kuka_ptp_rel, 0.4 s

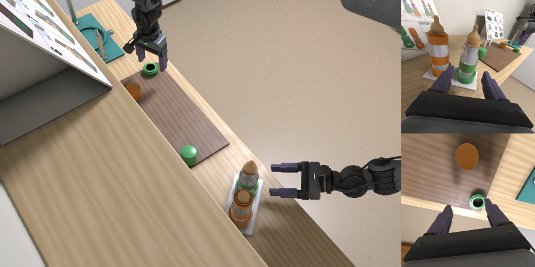R joints 69 96 -123 92 -37 0 -95, 191 -629 94, 0 0 -100, 1 -100 0, 74. L joints 26 26 -89 81 12 12 -146, 379 -97 88, 36 -90 -24, -93 -37 -1, 66. Torso joints 679. Base. Camera 977 -1 1197, -47 -27 -84, -50 86 1

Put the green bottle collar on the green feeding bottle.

R: PTP_REL {A1 -3.35, A2 -3.25, A3 -3.59, A4 -6.30, A5 7.13, A6 4.17, A7 -2.06}
L: PTP_REL {A1 -0.01, A2 -0.05, A3 0.00, A4 -0.03, A5 0.01, A6 -0.01, A7 0.00}
